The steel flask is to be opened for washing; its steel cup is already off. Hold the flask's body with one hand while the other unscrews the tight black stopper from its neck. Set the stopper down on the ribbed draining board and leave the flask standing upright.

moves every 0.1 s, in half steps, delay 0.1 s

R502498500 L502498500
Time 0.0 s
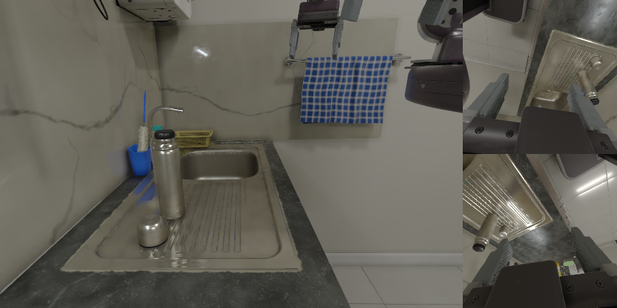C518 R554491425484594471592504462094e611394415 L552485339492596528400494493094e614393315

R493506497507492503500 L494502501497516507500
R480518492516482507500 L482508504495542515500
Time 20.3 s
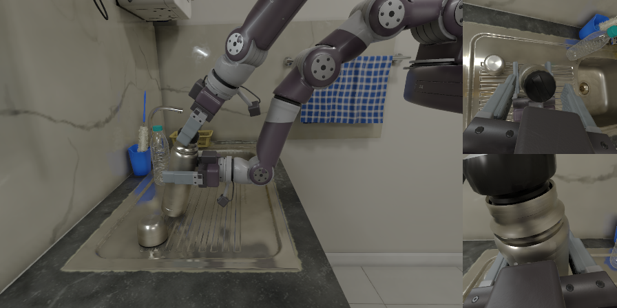C518 R460557400400496500501483599070e550497403 L476531398442574533525477594072e557446351

L506502501490522529500
L508508498490518529500
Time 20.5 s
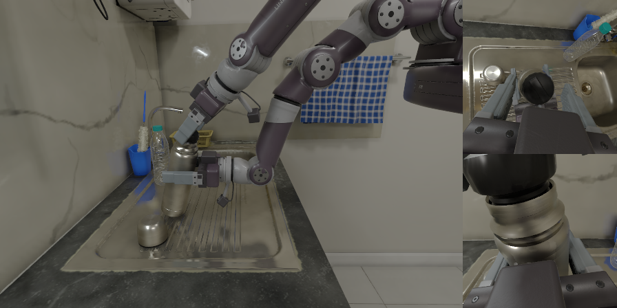C518 R460557400400496500501483599070e550497403 L476531399436567537537485592072e564456347

L504508499495516532500
L503504497498510525500
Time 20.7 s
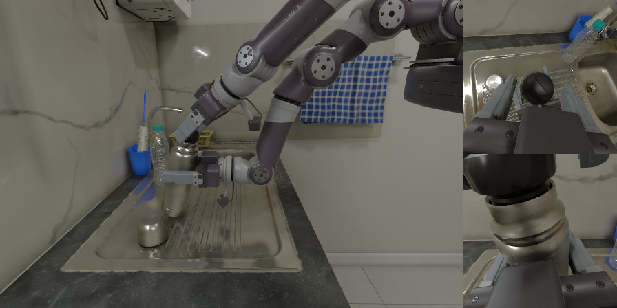C518 R460556400400496500501483599070e550497403 L476532399431561540545493589072e569466344

hold
hold
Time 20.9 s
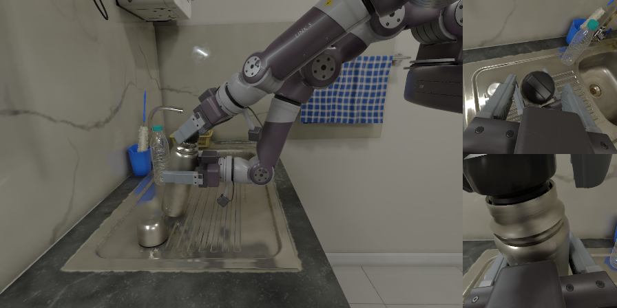C518 R460557400400496500501483599070e550497403 L476532399428556541548497588072e572471342

L504500499500500500500
hold
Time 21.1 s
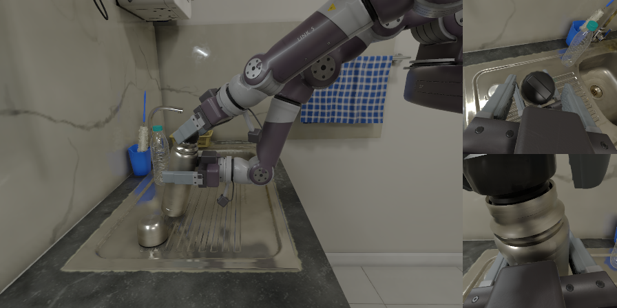C518 R460557400400496500501483599070e550497403 L476532399428556541548497588072e572471342

L504498499500500502488
L502498500498504502500
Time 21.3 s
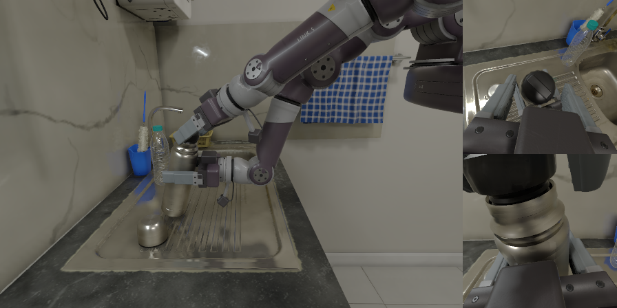C518 R460557400400496500501483599070e550497403 L476532399428556541548497588070e572472342

L502498500497506503500
L502498500496504501500
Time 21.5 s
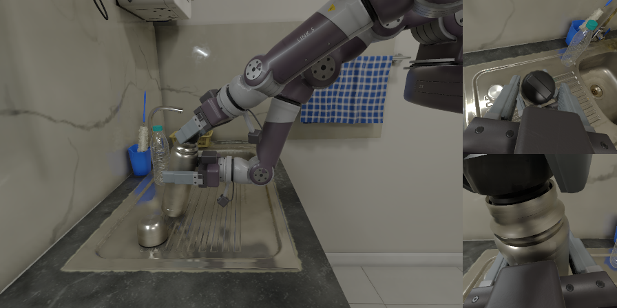C518 R460557400400496500501483599070e550497403 L476532399428555542549498587060e571471342

L504498499498502500500
L504498499
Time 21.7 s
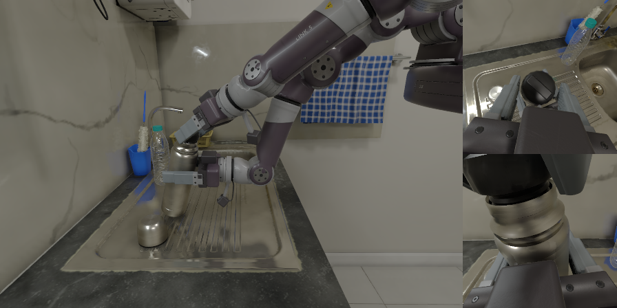C518 R460557400400496500501483599070e550497403 L476532399429556542551500586060e570469343

L504496499500500500460
L504498499500500500460
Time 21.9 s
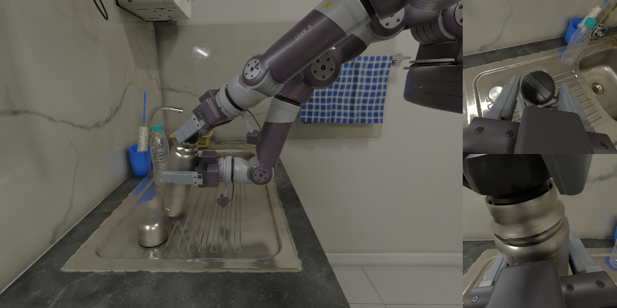C518 R460557400400496500501483599070e550497403 L476533399429556542551500586060e570469343

L504498499500500500460
L504498499500500500490
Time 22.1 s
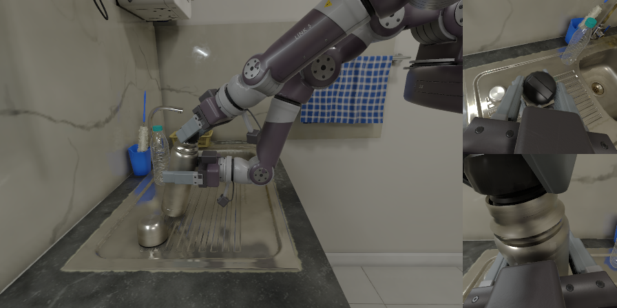C518 R460557400400496500501484599070e550498403 L476533399429556542551500586048e570469343

L502496500500500500490
L504494499500500502490
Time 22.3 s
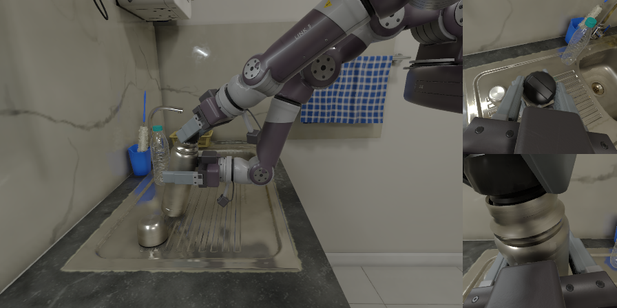C518 R460557400400496500501484599070e550497403 L476532399429556542551500586048e570469343

hold
L504494499
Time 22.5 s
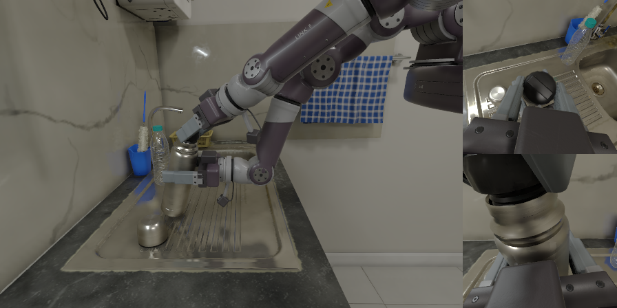C518 R460556400400496500501484599070e550497403 L476532399428555542551500586048e571470343

hold
hold
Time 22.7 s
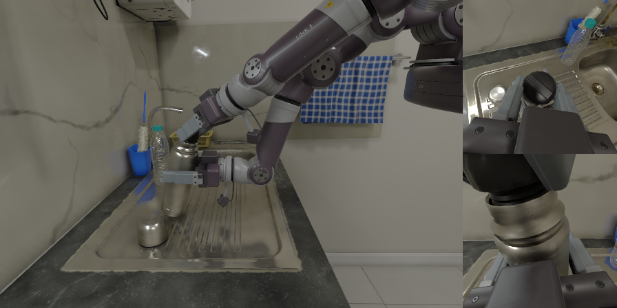C518 R460556400400496500501484599070e550497403 L476532399428555542551500586048e571469343

hold
L509484496
L513470493
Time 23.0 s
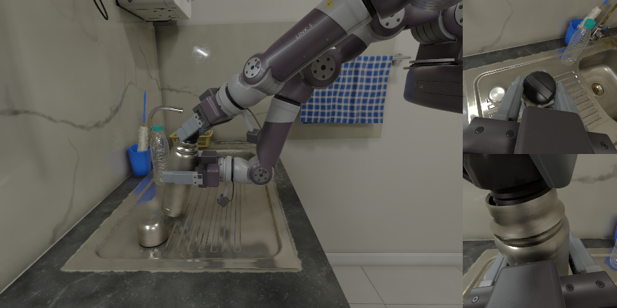C518 R460557400400496500501483599070e550497403 L476532399428555542551500586048e571468342

L513466493
L512470491500500498500
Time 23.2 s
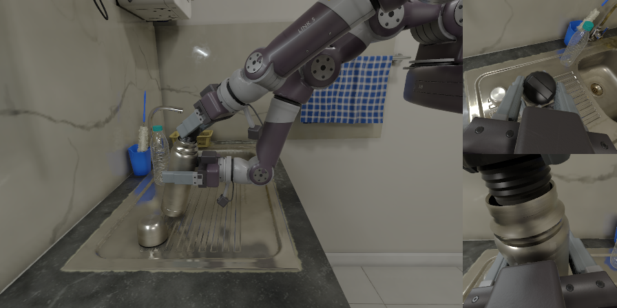C518 R460557400400496500501483599070e550497403 L477528398428555542551500586048e572465342

R496498501499500496500 L515484474495496489500
R491500506496500491500 L517498455492494481500
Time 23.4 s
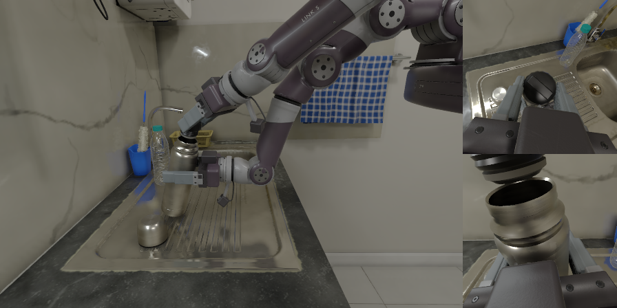C518 R460557400400496500501484599070e550497403 L478525397429557542551500586048e572459341

R486500509491500486500 L523526437486492474500
R480502511490500482500 L528554426483490469500
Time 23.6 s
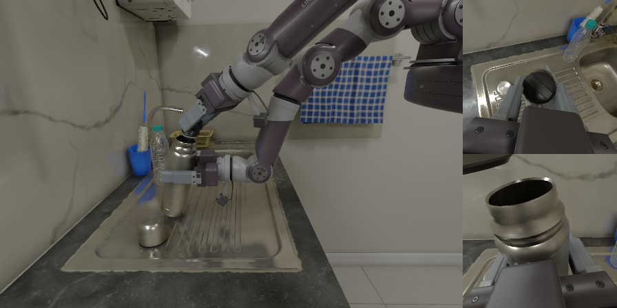C518 R459557401400499500500485599070e550496404 L479526393431561539549499587048e570454341

R476502514489500480500 L525580437486490474500
R479504515489500478500 L518598455492494481500
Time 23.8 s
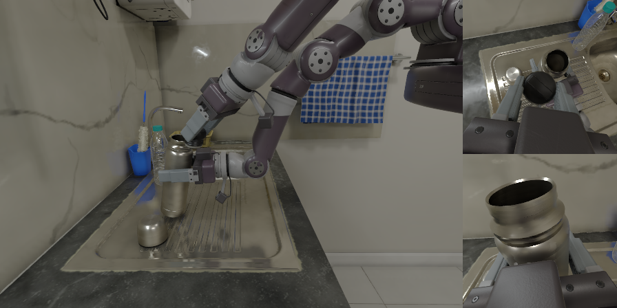C518 R456558403400508500499490600070e548492405 L482533384439573531545500589048e564448341

R482508512489500480500 L512608473493496489500
R484508510490500484500 L508608482496498493500
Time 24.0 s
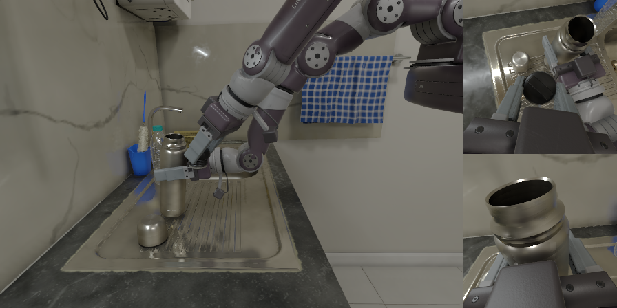C518 R453559404401517499498495600070e547490407 L483545380443578528543499590048e561455342

R489506507493500489500 L508604488
R495506505496500493500 L506596492500498500500
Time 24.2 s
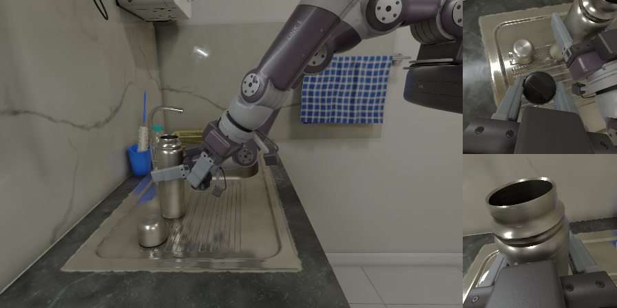C518 R451560405402522499498499600070e547490407 L484557378445579526543500590048e559464342

L505586495
L503574497500500500500
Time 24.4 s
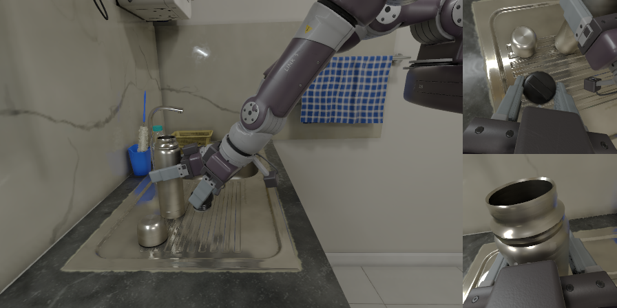C518 R451561406403524498498500600070e547490408 L484566378445580526542500591048e559470342

L504560499
R502498500500500500500 L504548499
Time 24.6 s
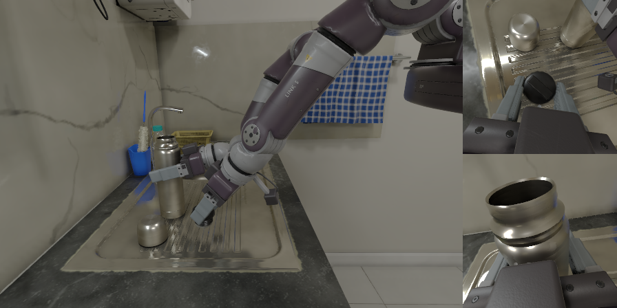C518 R451561406403524498498500600070e547489408 L484576377446580526542500591048e559481342

L502534500
L504524499
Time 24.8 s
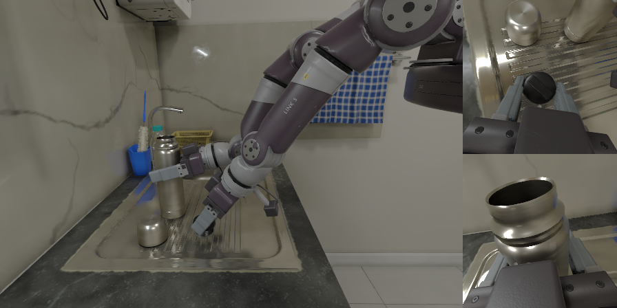C518 R451561406403525499498500600070e547489408 L484581377446580526542499591048e559486342

L504512499
L506506499
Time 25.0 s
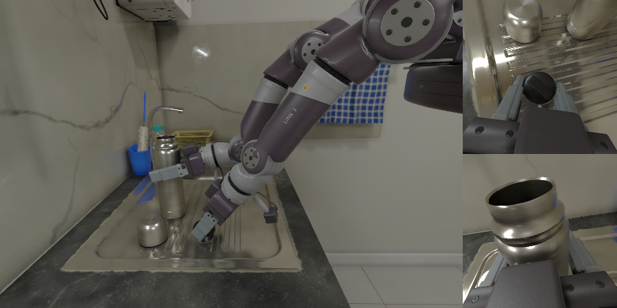C518 R451561406403525498498500600070e547489408 L484583377445580526542500591048e559487342

hold
hold
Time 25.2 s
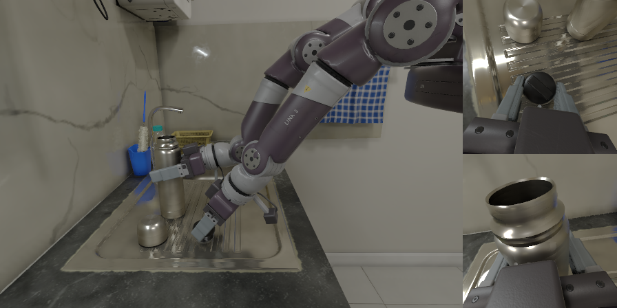C518 R451561406403524498498500600070e547490408 L484583377445579526542500591048e559487342

R502500498500500500524 L506506499498500500527
hold
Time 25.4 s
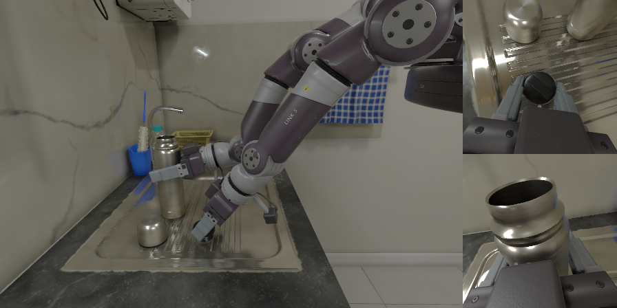C518 R451561406403525499498500600070e547490408 L484583377445579526542500591048e560488341

hold
hold
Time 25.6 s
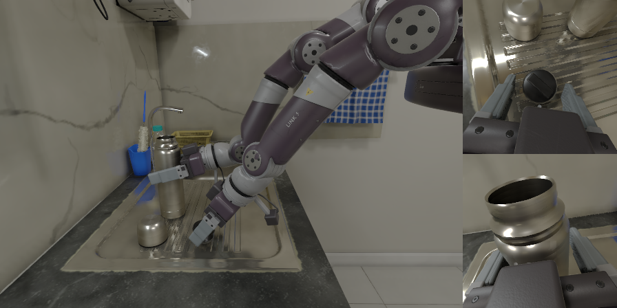C518 R451561406403525499498500600094e547490408 L484584377445580525542500591075e560489341

R512492499 L507488496
R531488499 L519474492
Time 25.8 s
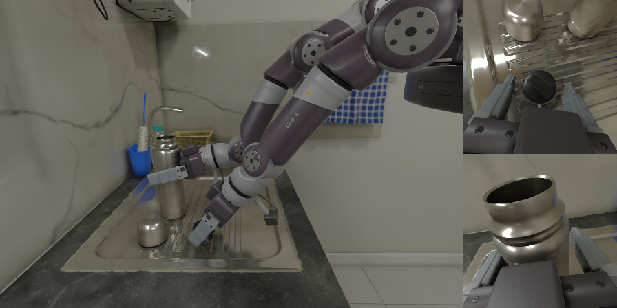C518 R451561406403525499498500600094e547490408 L484584377445580525542500591075e560489341

R549482501500500498500 L529454485
R569474505501500494500 L538436477500500502500
